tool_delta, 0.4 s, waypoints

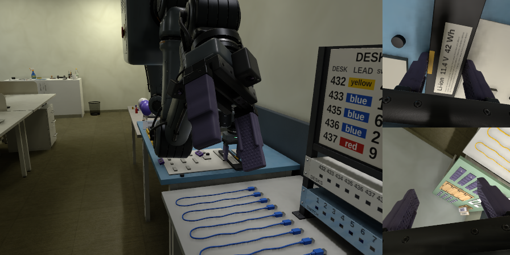R 47 101 298, 8 74 -67, 61 49 62, 94. L 196 459 1242, -3 100 8, -96 0 -29, 56. Base. Camera 490, 0 25 97, 100 -1 0

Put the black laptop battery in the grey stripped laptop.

R500500500 L494502494500501500490
